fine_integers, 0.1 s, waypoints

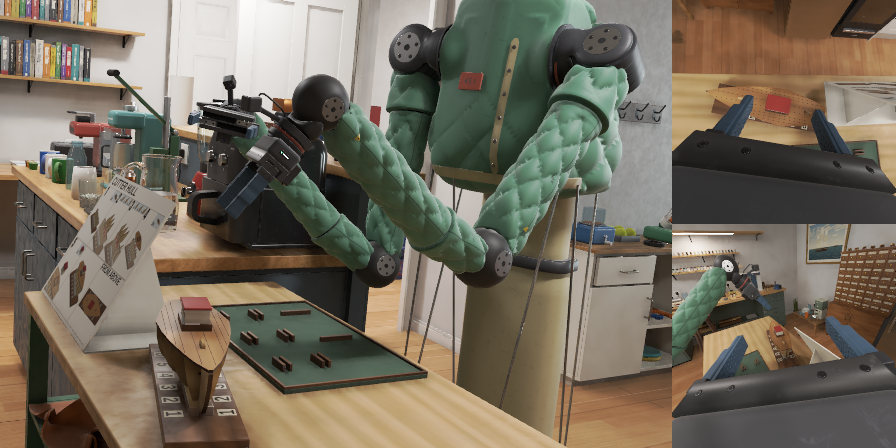R 679 -310 395, 78 63 -7, 63 -76 15, 110. L 956 31 298, 52 -34 -79, -55 -83 0, 82. Base. Camera 1767 903 466, -77 -62 -15, -64 76 9
67943,-31032,39494,-18950,-8330,-18599,11000,95589,3091,29786,26843,-8139,9323,8176,0,0,0

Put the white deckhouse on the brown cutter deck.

done
